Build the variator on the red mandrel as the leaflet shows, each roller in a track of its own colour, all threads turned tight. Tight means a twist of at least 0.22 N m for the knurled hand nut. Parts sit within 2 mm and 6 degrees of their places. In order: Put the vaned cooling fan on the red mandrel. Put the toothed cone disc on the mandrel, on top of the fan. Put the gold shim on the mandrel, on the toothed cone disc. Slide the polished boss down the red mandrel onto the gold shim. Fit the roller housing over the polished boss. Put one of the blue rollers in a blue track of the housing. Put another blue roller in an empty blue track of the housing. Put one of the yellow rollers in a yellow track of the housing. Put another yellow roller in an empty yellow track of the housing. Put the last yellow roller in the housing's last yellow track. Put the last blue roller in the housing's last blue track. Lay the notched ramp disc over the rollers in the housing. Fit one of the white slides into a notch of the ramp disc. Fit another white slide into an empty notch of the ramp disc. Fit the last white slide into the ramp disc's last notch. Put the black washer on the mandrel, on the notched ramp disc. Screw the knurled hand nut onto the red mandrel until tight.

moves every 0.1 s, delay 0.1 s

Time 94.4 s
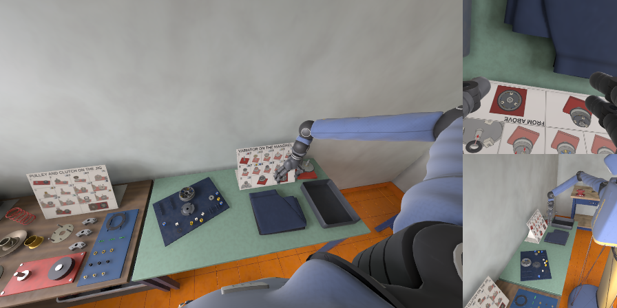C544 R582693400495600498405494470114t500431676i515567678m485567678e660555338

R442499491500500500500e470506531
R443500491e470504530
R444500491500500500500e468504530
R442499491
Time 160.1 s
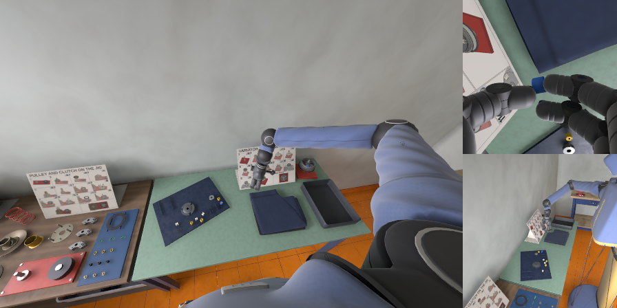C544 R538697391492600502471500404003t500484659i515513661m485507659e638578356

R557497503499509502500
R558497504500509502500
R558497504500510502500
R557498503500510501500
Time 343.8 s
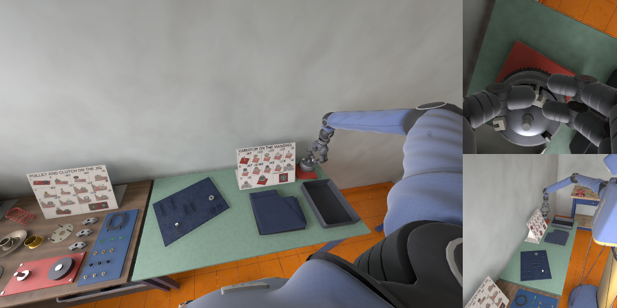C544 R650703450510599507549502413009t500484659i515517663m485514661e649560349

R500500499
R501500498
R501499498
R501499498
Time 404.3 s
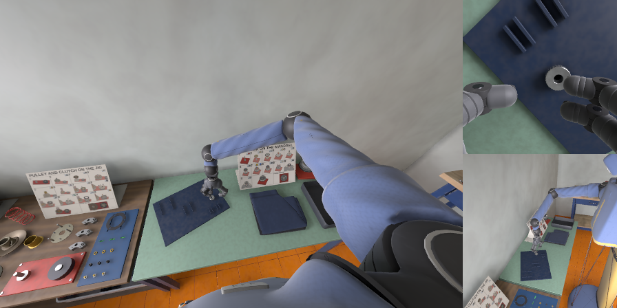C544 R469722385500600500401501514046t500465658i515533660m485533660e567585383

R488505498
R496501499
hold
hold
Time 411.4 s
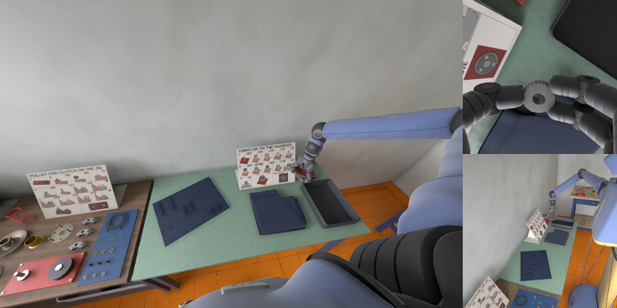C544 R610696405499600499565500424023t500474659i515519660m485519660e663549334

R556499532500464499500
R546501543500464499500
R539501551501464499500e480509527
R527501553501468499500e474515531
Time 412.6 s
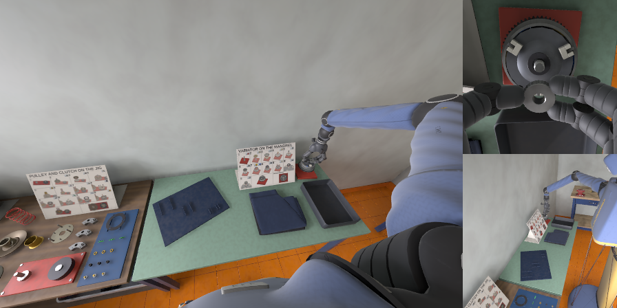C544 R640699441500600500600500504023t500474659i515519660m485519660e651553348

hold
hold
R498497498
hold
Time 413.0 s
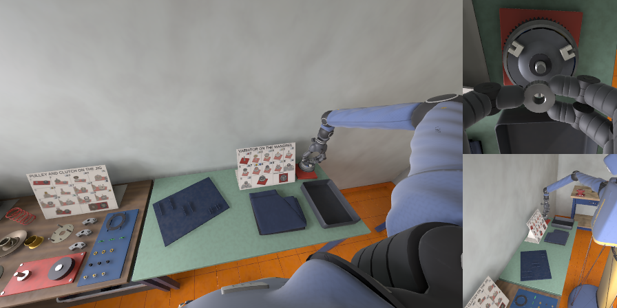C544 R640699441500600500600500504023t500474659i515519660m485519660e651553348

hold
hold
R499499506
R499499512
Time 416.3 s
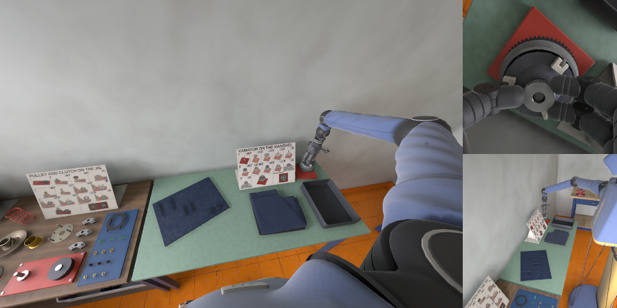C544 R639703447500600500417500444023t500473659i515519660m485519660e649571347

R498497499500552500500
R498498499500552500500
R498498499500552500500e493510503
R498497499501552500500
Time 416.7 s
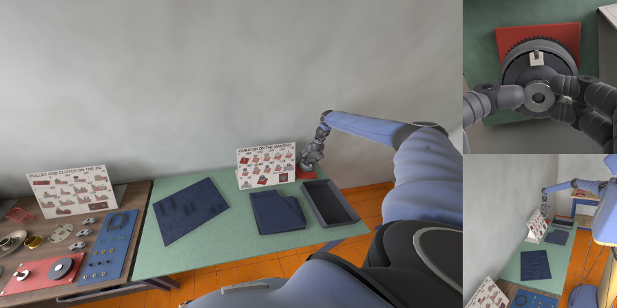C544 R639703448500600500401500516023t500473659i515518660m485519660e649575346

R499498499501552499500
R499498499500552499500
R499498499500552500500i500496498m500496498
R498498499501552500500e494509504
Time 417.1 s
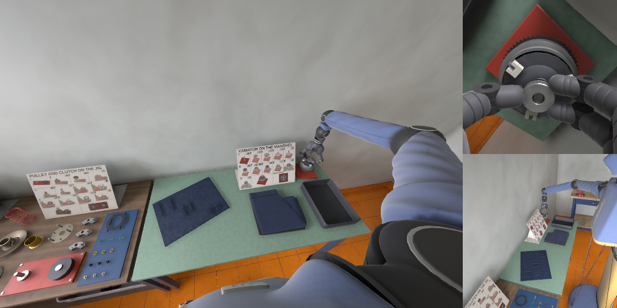C544 R639703448500600500439500579023t500473659i515518660m485519660e649578346

R499498498501552500500
R499497498501552500500
R499498498500552500500
R499498498500551500500
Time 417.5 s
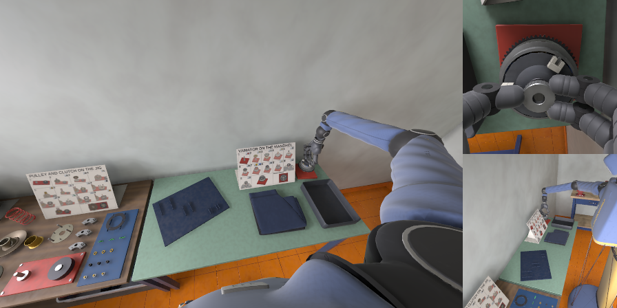C544 R639703448500600500510500599023t500473659i515519660m485519660e649581344

R499498499500553499500
R499498498500552499500
R498498498501546499500e494507504
R499497498501526500500
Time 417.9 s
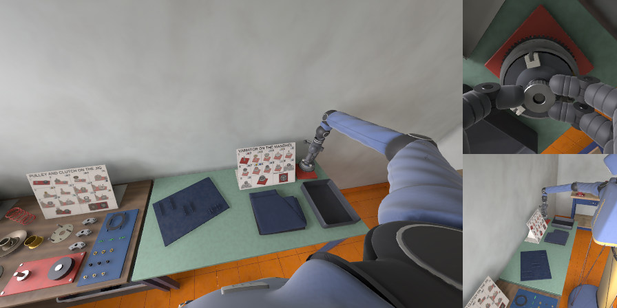C544 R640703448500600500576500565023t500474658i515519660m485520660e648585344

R499497498500509500500
hold
hold
R499498499500499500500t500504499i500496499m500496499
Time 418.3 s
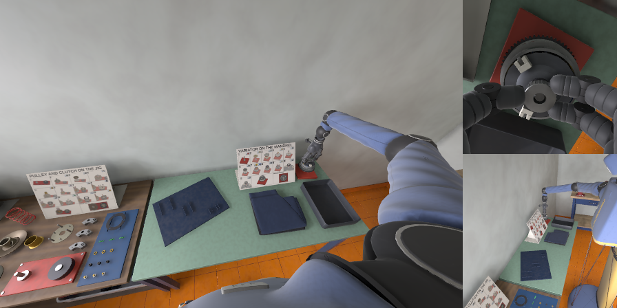C544 R640703448500600500589500546023t500474658i515519660m485520660e648585344

R499498499500497500500t500501500i500499500m500499500
R499497498500493500500t500499500i500501500m500501500
R498498498500486500500t500498500i500503500m500503500
R498498499500471500500t500496499i500503499m500504499
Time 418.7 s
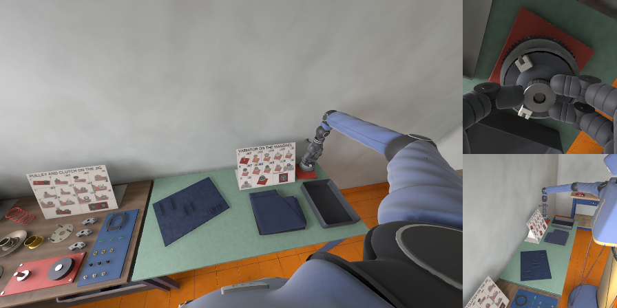C544 R640703448500600500586500550025t500473659i515520661m485520660e648585344

R498498499500457500500i500503500m500504500
R499497499500450500500i500503500
R499498498500449500500t500501500i500504500m500503500
R499498498500449500500m500502500
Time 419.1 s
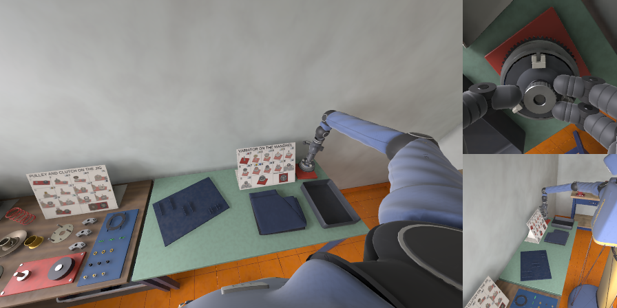C544 R639703448500600500548500588032t500469658i515524660m485525660e649583344

R499497498499450500500e494493507
R499497498499449500500t500501500
R499497499500449500500t500501500
R499498498500449501500
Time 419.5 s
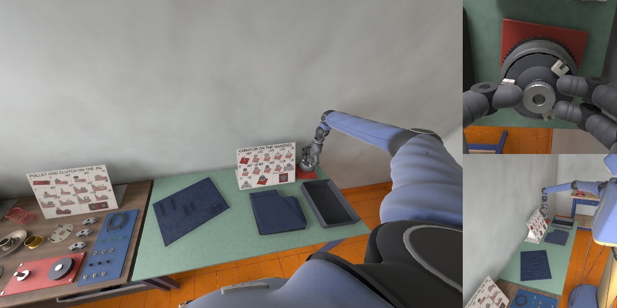C544 R639703448500600500476500597033t500471658i515527660m485526660e649580345

R500498498499449500500
R500498498499449500500t500502500e492495509
R499498499500449500500
R499497498500449500500
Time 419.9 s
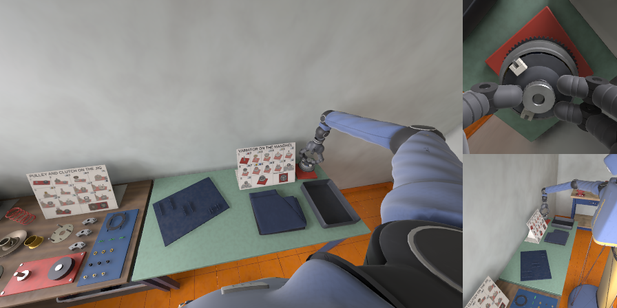C544 R639703448500600500417500555033t500471658i515527660m485526660e649577346

R499497498500449500500
R499498498499449500500e492494509
R499498498499448500500
R499497499500449500500
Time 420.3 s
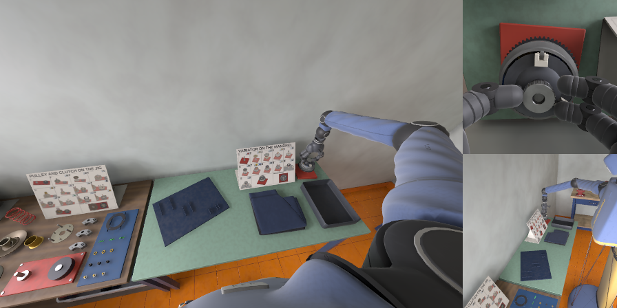C544 R639703447500600500401500484033t500472659i515527660m485526660e649573347

R499498498500449500500
R499498499500449500500
R499498499500448500500
R499497498500449500500e493493509
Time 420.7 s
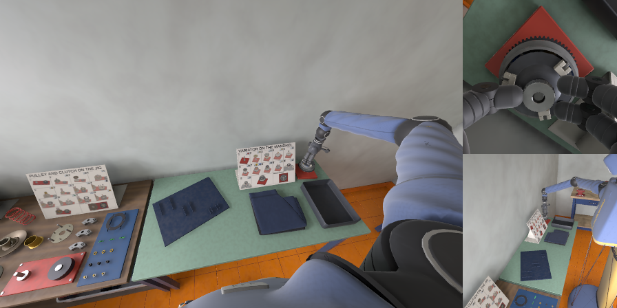C544 R640703447500600500439500421033t500472659i515527660m485526660e649570348

R500497498499449500500
R500497499500449500500t500502499
R500498499500449500500
R500498498500448500500
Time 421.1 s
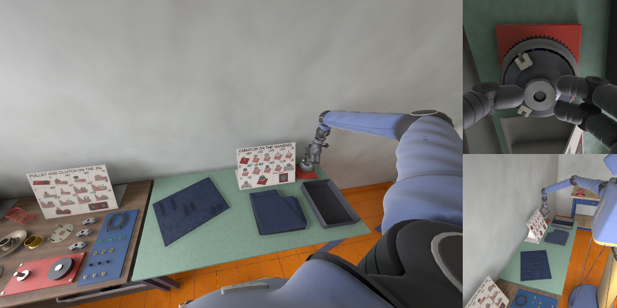C544 R640703447500600500508500400032t500472659i515527660m485526660e648566349

R499498499500447500500
R500498499500447500500e490493511
R499498499500446500500
R499497499500446500500
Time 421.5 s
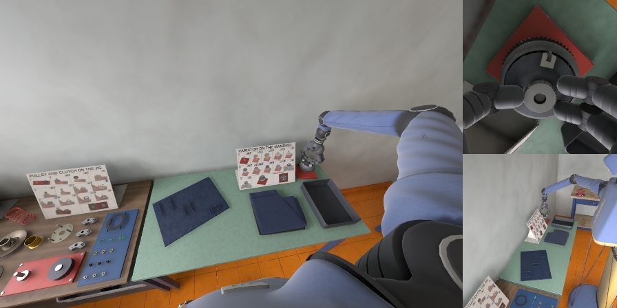C544 R640703448500600500574500433032t500473658i515527660m485526660e646562351

R499498498500447500500t500499500
R499497499500458500500
R500498499500479500500
hold
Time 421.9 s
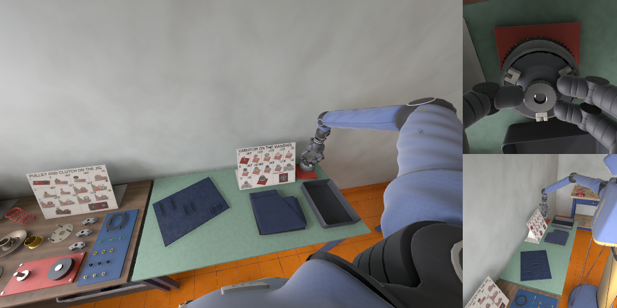C544 R640703448500600500600500499032t500472658i515527660m485526660e645558353

hold
R499498498
Ri500495500m500495500
R499498498500502500500
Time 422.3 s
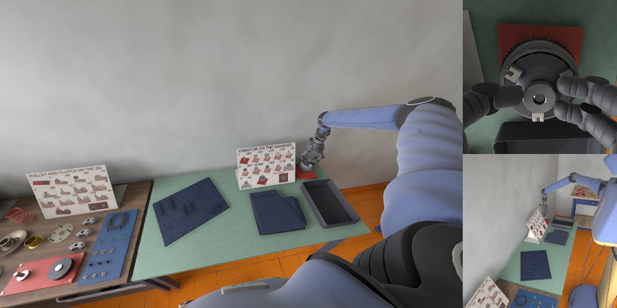C544 R640703448500600500600500504032t500472658i515527660m485526660e645558353

R499498499500503500500i500495500m500495500
R499498499500505500500i500495500m500495500
R499498498500510500500i500495500m500499500
R499498498500518499500i500495500m500501500
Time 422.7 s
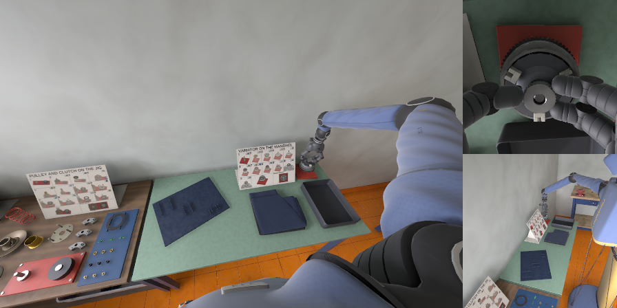C544 R640703448500600500600500498027t500472658i515521660m485522660e645558353

R499498498500529499500t500501500i500499499m500499499
R499498498501542500500t500503500i500499499m500497499
R499498497501551500500t500505498i500498498m500494498e499513500
R499498497501554500500t500506498i500496498
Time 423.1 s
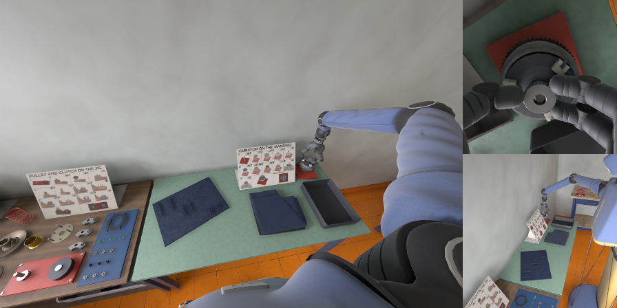C544 R640703448500600500588500452025t500473659i515519660m485522660e646561352

R498498497500553500500
R498497497500553500500t500506498i500495498m500494498
R497498497500553500500
R497498498501551499500
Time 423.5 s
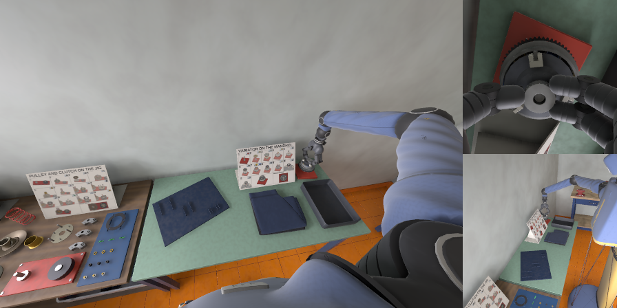C544 R640703447500600500529500404023t500474658i515518660m485521660e647565350

R497497498501551499500e496511502
R497497498501551500500
R497498498500551500500
R497498499500552500500
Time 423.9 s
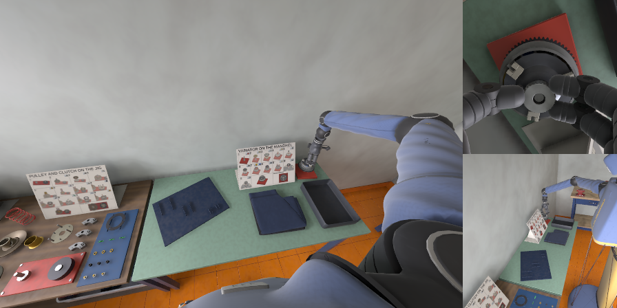C544 R640704447500600500456500410023t500473659i515518660m485520660e648568348

R497498499501552500500
R497498499501551500500
R497498499500552500500e493510504
R497498500500551500500
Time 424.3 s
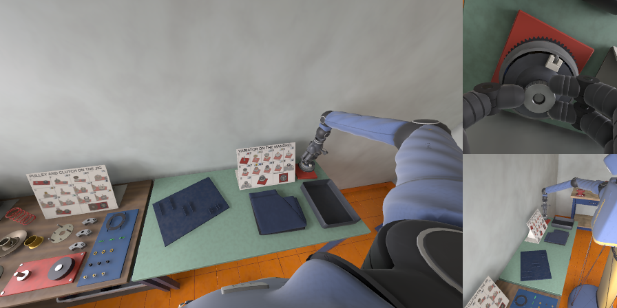C544 R640704447500600500407500464023t500473659i515518660m485520660e649573347

R497498500500552499500
R498498500500552499500
R498498500501552500500
R498498500501551500500
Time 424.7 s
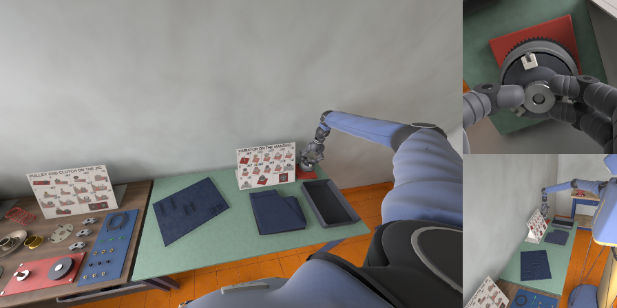C544 R639704447500600500407500537023t500473659i515518660m485520660e649576346

R499498500500552500500
R499498500500552500500e492509505
R499498500500552499500
R499498499501552499500
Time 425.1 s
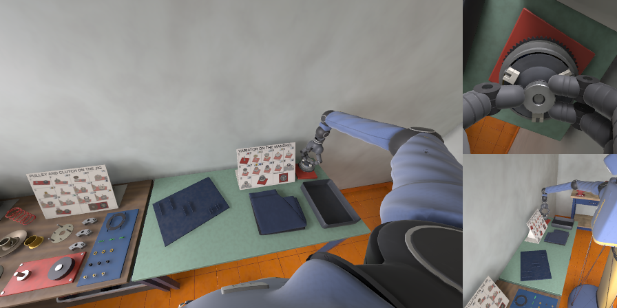C544 R639703448500600500458500591023t500473659i515518660m485520660e649579345

R499498499501551500500
R500498499501552500500
R500498498500552500500
R499498498500551500500e493508503
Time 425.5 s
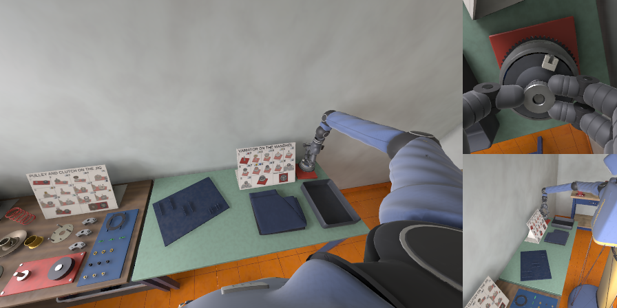C544 R639704448500600500531500595023t500473659i515518660m485520660e649583344

R499498498500551500500
R500498498500550499500
R499498498500535499500
R499498498501515500500
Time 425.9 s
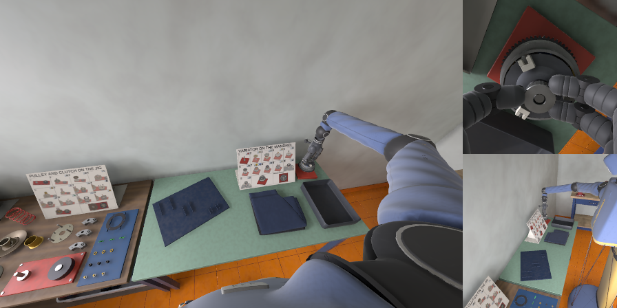C544 R640704448500600499586500551023t500474659i515518660m485520660e648585344

R499498497501503500500
hold
Ri500497499m500496499
Rt500502499i500498499m500498499
R499498498500497500500t500499500i500501500m500501500
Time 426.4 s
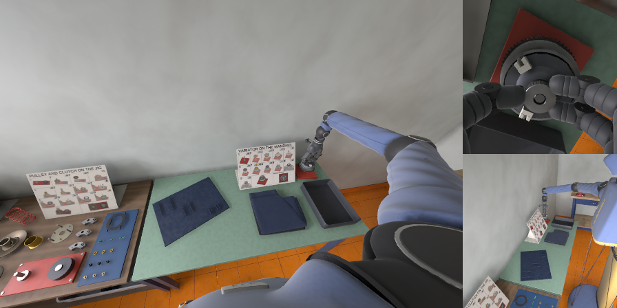C544 R640704448500600500589500546023t500474659i515519660m485521660e648586343

R499498498500493500500t500498500i500502500m500502500
R499498498500487500500t500497500i500503500m500503500
R499498498500474500500t500496500i500503500m500504500
R499498498500459500500i500503500
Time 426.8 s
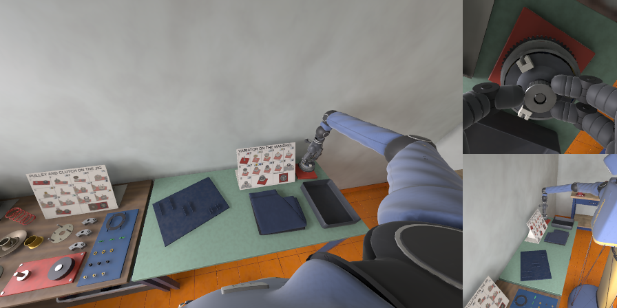C544 R640704448500600500584500554027t500472659i515521660m485523661e648586344

R499497499500450500500t500499500
R498497499500449500500t500501500i500504500m500502500e495493508
R498497499500449500500t500502500
R499498498500448500500t500502500
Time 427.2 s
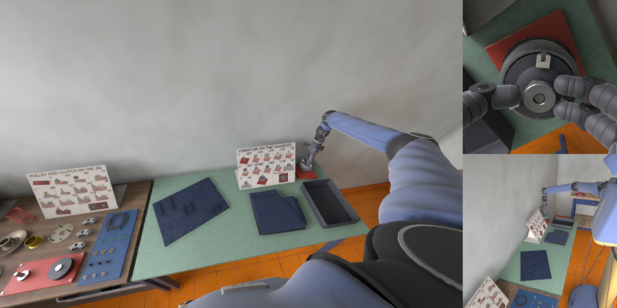C544 R639704448500600500535500594033t500470659i515524660m485526661e649583344

R500498498499449500500m500500499
R499497498499450500500
R498497498499450501500
R499498498500449500500t500501500e495493508
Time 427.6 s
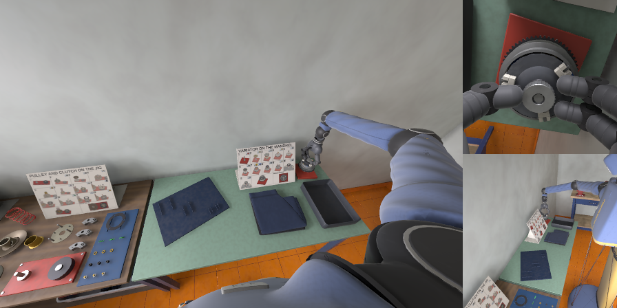C544 R639703448500600500462500592033t500471659i515527660m485527660e649580345

R499498499500449500500
R499497498500449500500
R499498498500449500500
R500498499500449500500
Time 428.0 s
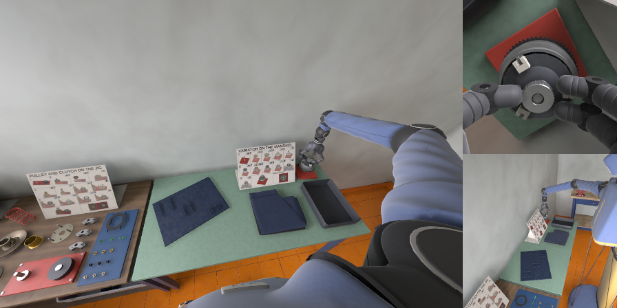C544 R639704447500600500409500542033t500471659i515527660m485527660e649576346

R500498498499449500500t500502499
R499497498499450500500e492494509
R499497499500449500500
R499497499500448500500t500502499
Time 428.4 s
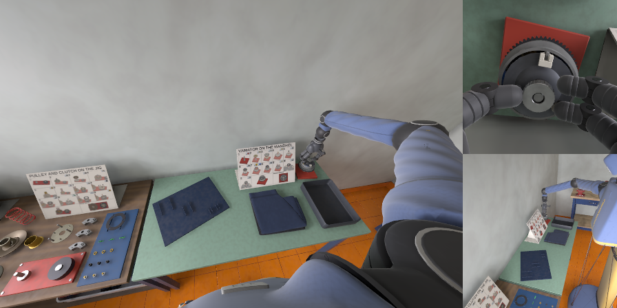C544 R639704447500600500405500470033t500471659i515527660m485527660e649573347

R500498497499449500500
R499498498500449500500
R499498498500449500500e493494509
R499498499500449500500
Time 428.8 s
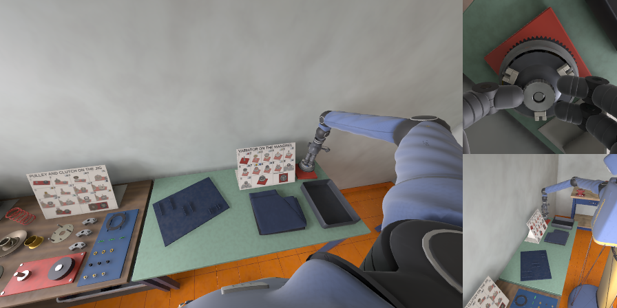C544 R640704447500600500451500413032t500472658i515527660m485527660e648570348

R499497499500449500500
R500498498500449500500
R500497499500449500500
R500498499500448500500t500501500e490492511
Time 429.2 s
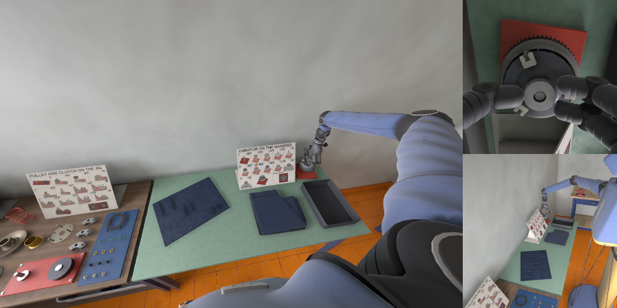C544 R640704447500600500523500403032t500472658i515527660m485527660e648566349

R500497499500446500500
R499498499500446500500
R499498499500447500500
R499498499499446500500
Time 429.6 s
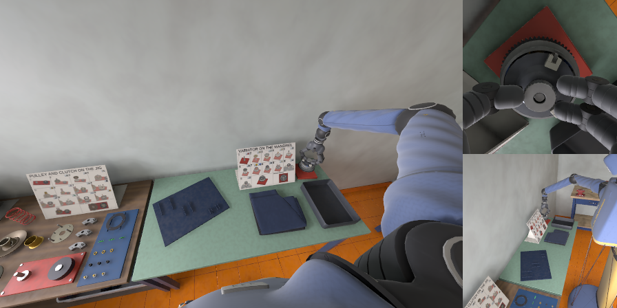C544 R640704448500600500584500446032t500473658i515527660m485527660e646561352

R500497499500455500500
R499498499500475500500
hold
R500498498t500500501
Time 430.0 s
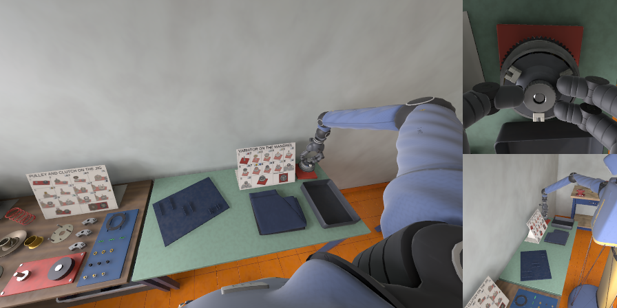C544 R640704448500600500600500504032t500473658i515527660m485527660e645558353

Rt500499500
hold
hold
R500498498
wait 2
R500498498500501500500i500497500m500498500
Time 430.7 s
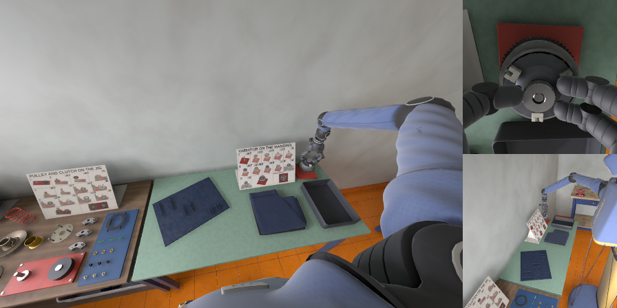C544 R640704448500600500600500505033t500471659i515527660m485527660e645558353

R500498498500502500500i500495500m500495500
R500498498500504500500i500495500
R499498498500507500500i500495500m500495500
R499498498501514500500i500495500m500495500
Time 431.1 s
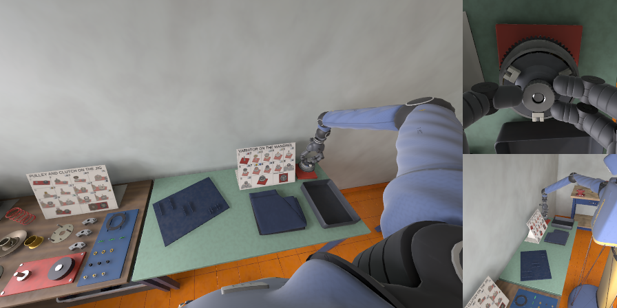C544 R640704448500600499600500500029t500471659i515522660m485522660e645558353

R499498498501523500500i500495500m500495500
R500498498500536500500t500501500i500499500m500501500
R499498498500547500500t500504499i500500499m500500499
R499498498500552499500t500506498i500499498m500498498
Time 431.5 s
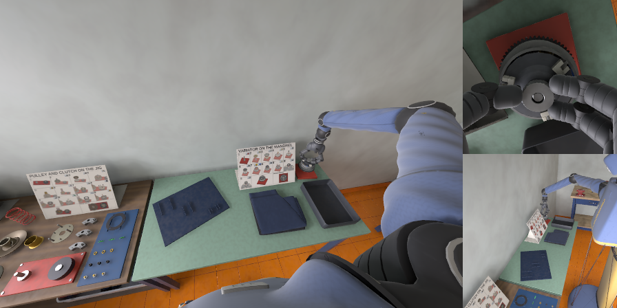C544 R640704448500600500592500461026t500471659i515519660m485521660e646560352

R499498497500554499500t500507497i500497498m500495498e497513500
R499498497501554500500
R499498497501552500500t500507498i500495499m500494498
R499498497501552500500
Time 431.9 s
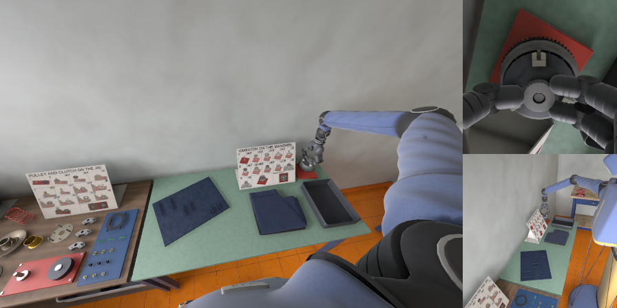C544 R640703447500600500538500407024t500473658i515519660m485520660e648564350

R499498497500551500500
R499498498500552500500e494512503
R499498498500551500500
R499498498501552499500
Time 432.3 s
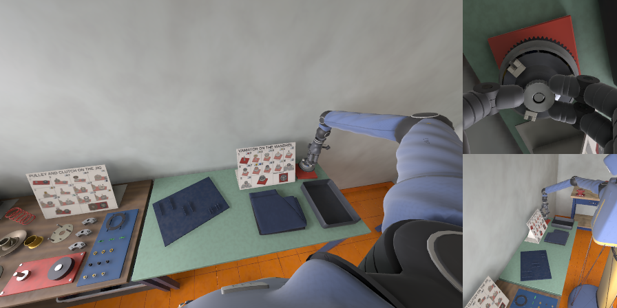C544 R640703447500600500465500406024t500473659i515518660m485520660e648568348

R499498498501551499500
R499498498500551500500
R499499498500552500500
R499498498501551500500e495510504
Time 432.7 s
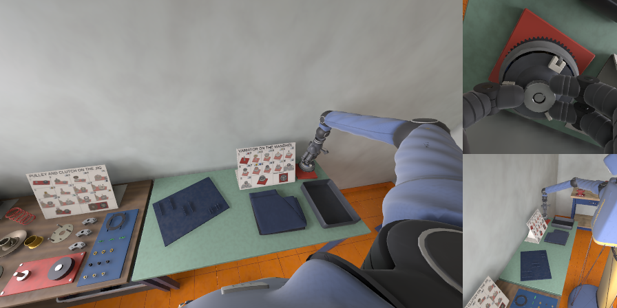C544 R640703447500600500411500455024t500473659i515518660m485520660e649572347

R499498498501552500500
R499498498501552500500
R499499498500552500500
R499498498500552500500
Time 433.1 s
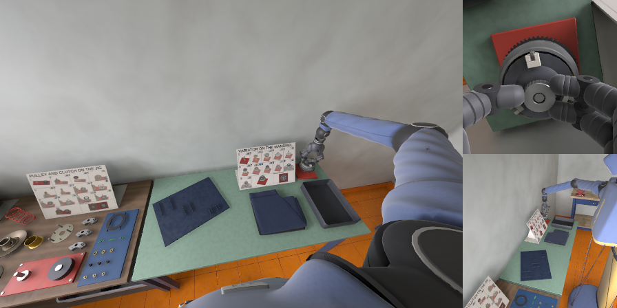C544 R640704447500600500404500528024t500473659i515518660m485520660e649575346

R499498499501552499500
R499498498501552499500e495509503
R499498498501552500500
R499498499500551500500
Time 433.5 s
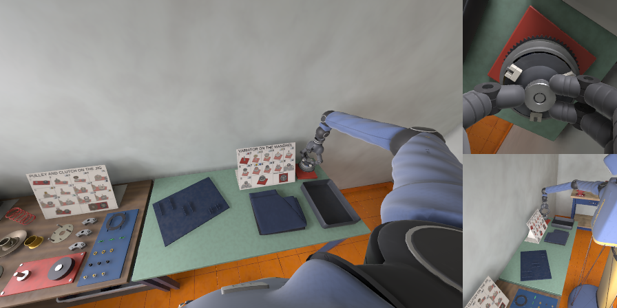C544 R640704447500600500449500586024t500474659i515519660m485521660e649579345

R500499499500552500500
R500499499501552500500
R500498498501552499500
R500499498500551499500e492509504
